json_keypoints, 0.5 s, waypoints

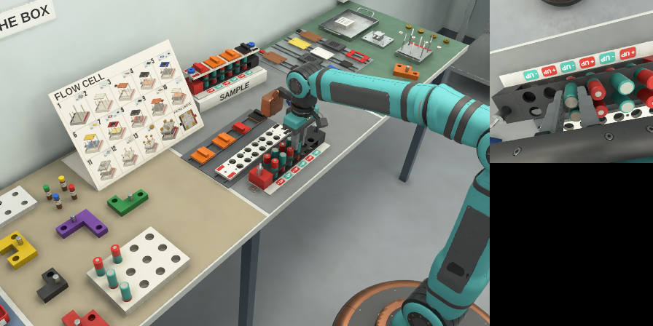R 597 119 74, 0 0 -100, -30 95 0, 20. Camera -273 859 1030, 62 -39 -68, -51 -86 3
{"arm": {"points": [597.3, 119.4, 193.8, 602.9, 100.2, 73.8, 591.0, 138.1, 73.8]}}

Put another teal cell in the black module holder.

{"arm": {"points": [595.7, 118.5, 185.9, 604.2, 92.8, 65.9, 588.0, 145.1, 66.0]}}
